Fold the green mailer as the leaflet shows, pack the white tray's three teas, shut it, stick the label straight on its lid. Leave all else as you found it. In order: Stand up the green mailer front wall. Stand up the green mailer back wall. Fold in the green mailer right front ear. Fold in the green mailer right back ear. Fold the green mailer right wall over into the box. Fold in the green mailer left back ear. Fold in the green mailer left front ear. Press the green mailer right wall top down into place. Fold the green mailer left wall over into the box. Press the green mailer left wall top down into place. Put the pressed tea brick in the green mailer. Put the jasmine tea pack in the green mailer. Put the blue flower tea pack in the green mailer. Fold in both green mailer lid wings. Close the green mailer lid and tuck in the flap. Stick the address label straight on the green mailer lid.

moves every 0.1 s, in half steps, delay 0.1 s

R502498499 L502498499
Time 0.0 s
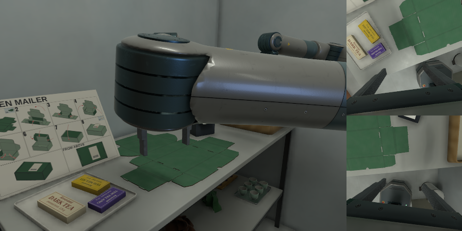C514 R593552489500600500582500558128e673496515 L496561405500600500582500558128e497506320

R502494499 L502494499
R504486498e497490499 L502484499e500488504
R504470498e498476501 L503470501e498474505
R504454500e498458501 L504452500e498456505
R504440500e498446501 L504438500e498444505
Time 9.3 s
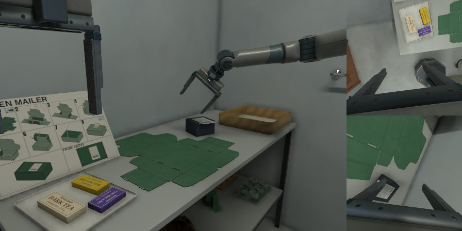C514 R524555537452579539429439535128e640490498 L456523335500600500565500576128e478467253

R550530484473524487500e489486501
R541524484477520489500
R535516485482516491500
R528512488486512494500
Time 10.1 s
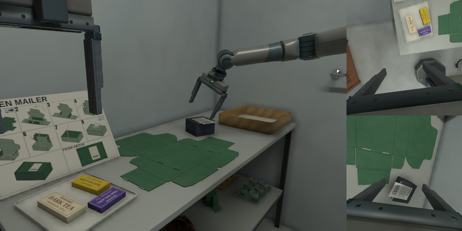C514 R534562534467590529432456559128e640488498 L456523335500600500565500576128e478468253

hold
hold
hold
R504496498
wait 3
R504502498500500500460 L503500505500502500460
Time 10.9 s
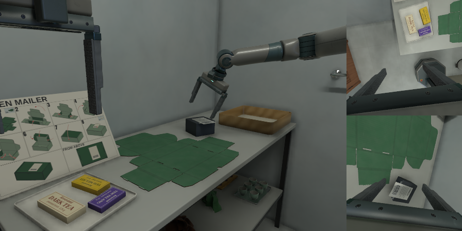C514 R535562534467590529432456559128e640487498 L456523335500600500565500576128e478468253

R504522498500500500460 L505514536500514504460
R504546498501500502460 L505530573500528509460
R502566499501500502460 L506544602500540513460
R503570501501500502460 L506550615499544516460
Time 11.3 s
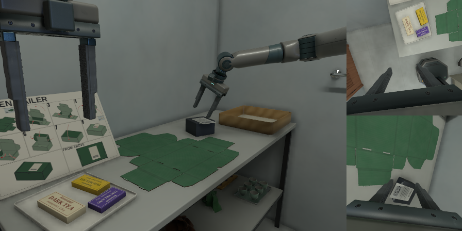C514 R535566533467590529432456559064e640489498 L456525341498600500572502570071e477468257

R503552501500500500460 L507552617499546516460
R504526498500500500463 L509552616499546516460e469508603
R504508498 L509550616501546515482e473506607
L507550617501546515500
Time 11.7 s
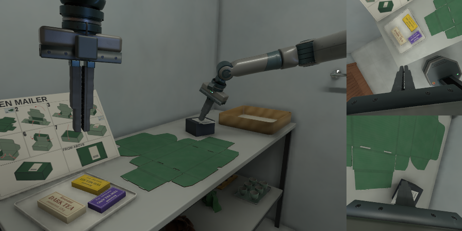C514 R535574534467590529432456559000e639494497 L457534360489599500586509550000e471469272

L507550617501546515500
L507552617501548515500
L507552617501548515500
L507552617501546515500
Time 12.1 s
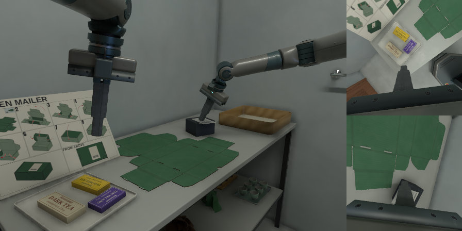C514 R535574534467590529432456559000e639494497 L458542379482598504595517526000e468471289

L506550615501546515500
L507550617501546515500e503522604
Re493496499 L506550615501546515500
L506552615501546515500
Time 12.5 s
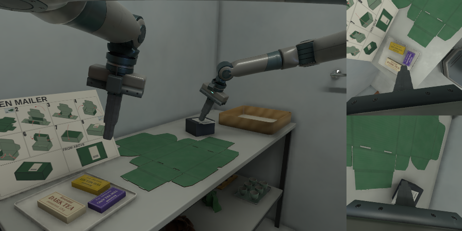C514 R535574534467590529432456559000e639494497 L458551398475597509597525501000e467475305

L506550615502546517500
L506552615502546517500
L505550616502546517500
L505552616501546515500
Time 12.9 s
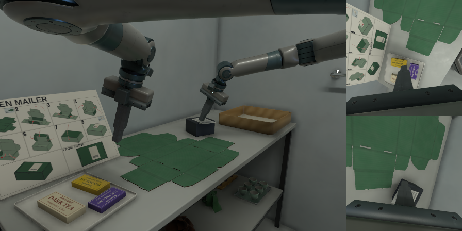C514 R535574534467590529432456559000e639493497 L459560417470594515591533476000e469478321

L505550616501546515500
L506552615501546515500
L506550615501546515500
L506548609501544515500
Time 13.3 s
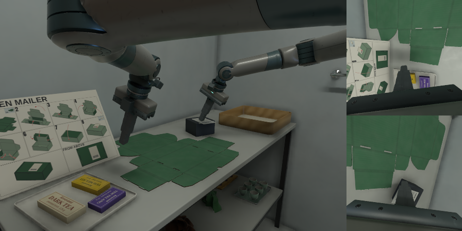C514 R535574534467590529432456559000e639493497 L460568436468592523580539454000e473484336

L504534579502532513500
L501518542e518512536
hold
hold
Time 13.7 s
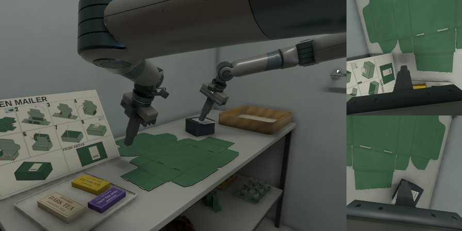C514 R535574534467590529432456559000e639493497 L460574449467590528568544441000e478489347

hold
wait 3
R498498496 L500496496
hold
hold
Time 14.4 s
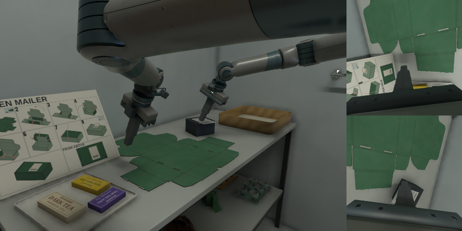C514 R535574534467590529432456559000e639493497 L460574449467590529568544441000e478489347

hold
hold
R496540497 L498540496
R494582496 L494584496
R489620496 L491624496
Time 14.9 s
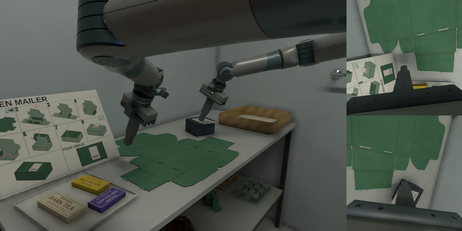C514 R535575534467590529433456559000e638494497 L460574449467590529568544441000e478489347

R488628499e457566477 L489630496
R492606497 L494606496
R497574495 L500574496
R502536495 L502538495
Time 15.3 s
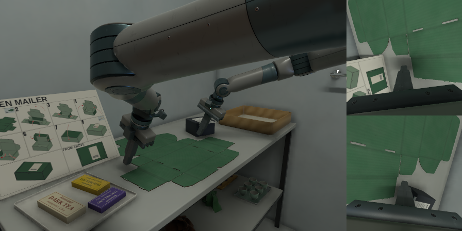C514 R533596534467590529432457559000e632505494 L458596449467590529568544441000e482503350

R507516492 L505516493
R524510477 L525508478
R548512458 L546508459499500498500e486498471
R568512439 L568508439e479496463
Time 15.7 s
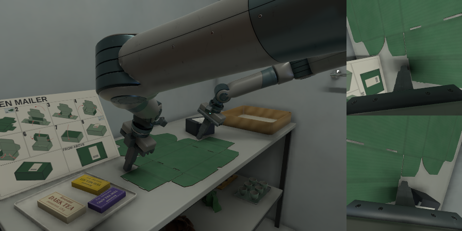C514 R533598534466589530433455559000e633506493 L459598448466589530567545441000e482504349

R580512428 L579508429
R584512427 L581508426
R578512432 L575508431
R557512449 L555508450
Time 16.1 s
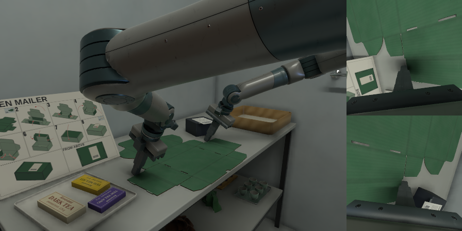C514 R543598525465589530433454559000e645505495 L469598439465589530567546442000e478503342

R537506466496498497500 L537504470496500493500
R521480470494498501500 L524476499496502482500
R516454461491496504500 L525450523497504472540
R523448430489496510500e549476504 L547444557500506464540
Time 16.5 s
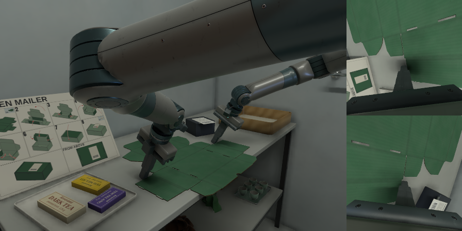C514 R550598519465589530433454558000e652505496 L475598434468590530568544441000e477503338

R534460402490496512500e558486500 L573458578501506462540
R546484378491498513500e564500495 L598482592501506462520
R550498368491498513500 L605492597501506462500
R551500365491496513500 L606498599501506462500
